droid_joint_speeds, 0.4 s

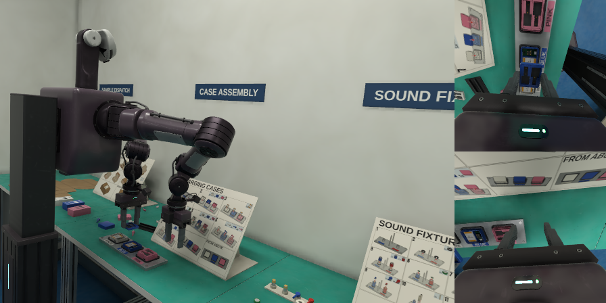R joints 87 75 -123 135 -64 -25 -36, 262 -268 90, 0 0 -100, 0 -100 0, 57. L joints 89 -10 -113 115 -70 -10 122, 210 -63 107, -1 1 -100, -100 2 1, 44. Torso joints 785. Base. Camera -441 -1076 550, 76 64 -12, 65 -75 8

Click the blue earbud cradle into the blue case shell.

[0.13, 0.75, 0.12, -0.29, -0.09, 0.28, -0.96, 0.48, -0.16, -0.15, -0.01, -0.33, -0.02, -0.02, -0.13, 0.67, -0.001, 0.000, 0.000, 0.000]
